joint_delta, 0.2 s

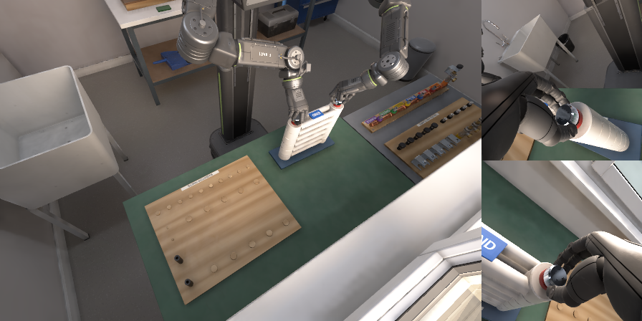R joints 74 37 -105 112 30 -74 98, 496 -109 1034, -1 0 -100, 99 -13 -1, 22, tips 12 21 104, 20 57 105, 5 55 105, -9 36 47, -18 35 42. L joints 78 24 -104 62 127 -75 -107, 506 93 1032, -1 -1 -100, 70 71 -1, 23, tips 13 -22 104, 20 -58 105, 5 -57 105, -8 -36 47, -18 -35 42. Torso joints 928. Base. Camera 885 -583 1642, -46 29 -84, 51 86 2

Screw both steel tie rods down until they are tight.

R500497500499502498500485t505513497i499494499m500495499r500500500l500500500 L500500500500500499499485t499489497i500507499m500506498r500501501l500500500 B500500500
